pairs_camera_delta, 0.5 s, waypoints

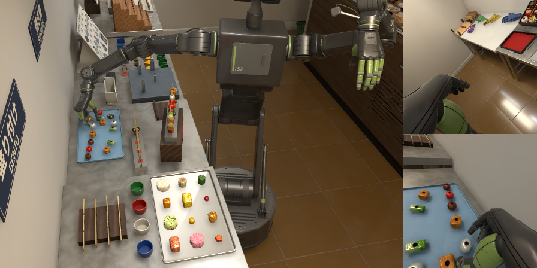R -512 -58 1836, 32 85 41, -54 52 -67, 30, tips 15 15 125, 15 76 126, 6 44 74, -9 40 66, -22 39 60. L 482 -181 1217, -3 78 63, 5 -63 78, 96, tips 15 12 123, 21 -106 124, 4 -106 125, -13 -107 122, -28 -104 102. Base. Camera 1161, 3 -78 -63

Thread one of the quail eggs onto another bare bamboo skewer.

R: position x=-1 y=+14 z=+9 rotation rx=+0.0 ry=-0.1 rz=+0.1 grip=-14 thumb thumb_x=+0 thumb_y=+9 thumb_z=+0 index index_x=+0 index_y=-11 index_z=+0 middle middle_x=+0 middle_y=+0 middle_z=+0 ring ring_x=+0 ring_y=+0 ring_z=+0 little little_x=+1 little_y=+0 little_z=+0 | L: position x=+1 y=+0 z=+0 | base forward=+0 left=+0 turn_left=+0.0
